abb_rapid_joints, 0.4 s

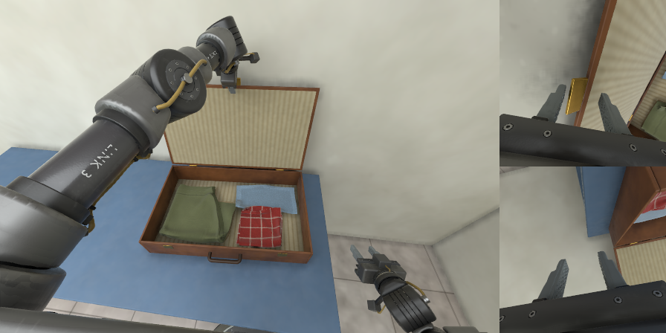R joints 28 58 -110 121 71 -43 -140, 397 -340 207, 82 2 -57, -2 100 0, 48. L joints 100 -11 -146 18 -42 30 58, 860 134 525, 63 1 -78, -78 -1 -63, 53. Torso joints 945. Base. Head 5 48. Camera 129 7 879, 67 6 -74, 9 -100 0
T_ROB_R: MoveAbsJ [27.7,57.9,-109.8,121.5,71.0,-43.1,-140.1], vmax, fine, tool0;
T_ROB_R: g_MoveTo 48.0;
T_ROB_L: MoveAbsJ [100.5,-10.6,-146.3,17.5,-41.5,30.2,57.7], vmax, fine, tool0;
T_ROB_L: g_MoveTo 52.9;
Set_torso [945.0];
Set_base [0.0,0.0,0.0];
Set_head [5.1,48.1];

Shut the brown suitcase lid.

T_ROB_R: MoveAbsJ [27.6,57.8,-109.8,121.3,70.9,-43.0,-139.9], vmax, fine, tool0;
T_ROB_L: MoveAbsJ [99.7,-10.2,-146.7,18.9,-39.6,28.2,59.1], vmax, fine, tool0;
Set_torso [946.1];
